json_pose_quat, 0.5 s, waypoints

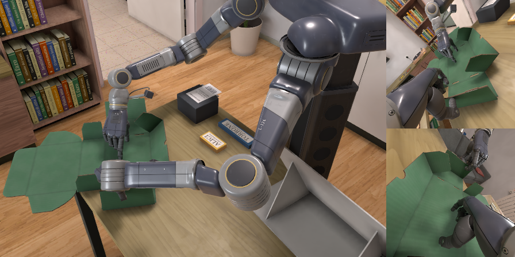R 529 -74 16, 0 1 -100, 27 96 1, 50, tips 16 2 124, 14 91 125, 6 44 72, -10 41 64, -22 39 58. L 542 154 71, 3 -9 -100, -21 97 -10, 24, tips 17 -22 105, 16 -77 107, 7 -43 74, -10 -40 66, -22 -40 59. Base. Camera 446 888 903, -12 -75 -65, -98 17 -1
{"right": {"position": [0.529, -0.074, 0.016], "rotation": [0.001, 0.138, 0.990, 0.003], "gripper": 0.050, "thumb": [0.016, 0.002, 0.124], "index": [0.014, 0.091, 0.125], "middle": [0.006, 0.044, 0.072], "ring": [-0.010, 0.041, 0.064], "little": [-0.022, 0.039, 0.058]}, "left": {"position": [0.542, 0.154, 0.071], "rotation": [0.009, -0.107, 0.993, -0.049], "gripper": 0.024, "thumb": [0.017, -0.022, 0.105], "index": [0.016, -0.077, 0.107], "middle": [0.007, -0.043, 0.074], "ring": [-0.010, -0.040, 0.066], "little": [-0.022, -0.040, 0.059]}, "base": [0.000, 0.000, 0.000]}

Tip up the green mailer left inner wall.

{"right": {"position": [0.527, -0.077, -0.003], "rotation": [-0.003, 0.135, 0.991, 0.004], "gripper": 0.048, "thumb": [0.016, 0.004, 0.124], "index": [0.015, 0.090, 0.125], "little": [-0.021, 0.039, 0.058]}, "left": {"position": [0.541, 0.105, 0.049], "rotation": [0.007, -0.108, 0.993, -0.052], "gripper": 0.027, "thumb": [0.016, -0.018, 0.106], "index": [0.016, -0.077, 0.108], "ring": [-0.010, -0.041, 0.066], "little": [-0.021, -0.040, 0.059]}}
